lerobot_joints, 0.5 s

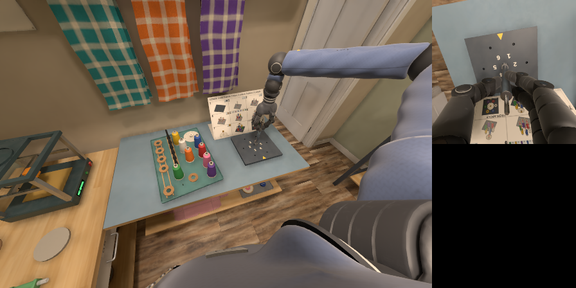R joints 112 64 -120 107 -78 6 54, 687 -506 187, 0 0 -100, 22 97 0, 4, tips 0 -15 177, 15 10 177, -15 13 177. Torso joints 778. Base. Camera 131 -35 763, 65 -21 -73, -31 -95 0
{"j1.pos": 111.8, "j2.pos": 64.0, "j3.pos": -120.0, "j4.pos": 106.5, "j5.pos": -77.9, "j6.pos": 5.7, "j7.pos": 53.5, "grip.pos": 2, "thumb_x.pos": 0.0, "thumb_y.pos": -14.7, "thumb_z.pos": 176.5, "index_x.pos": 15.2, "index_y.pos": 10.3, "index_z.pos": 177.0, "middle_x.pos": -15.2, "middle_y.pos": 12.7, "middle_z.pos": 177.4, "t1.pos": 777.5, "forward.pos": 0.0, "left.pos": 0.0, "turn_left.pos": 0.0}

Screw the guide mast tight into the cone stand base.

{"j1.pos": 109.6, "j2.pos": 64.8, "j3.pos": -116.9, "j4.pos": 106.9, "j5.pos": -78.8, "j6.pos": 4.9, "j7.pos": 107.5, "grip.pos": 0, "thumb_x.pos": 0.0, "thumb_y.pos": -5.7, "thumb_z.pos": 172.8, "index_x.pos": 15.2, "index_y.pos": 7.1, "index_z.pos": 175.9, "middle_x.pos": -15.2, "middle_y.pos": 6.8, "middle_z.pos": 175.0, "t1.pos": 778.5, "forward.pos": 0.2, "left.pos": -0.1, "turn_left.pos": 0.0}
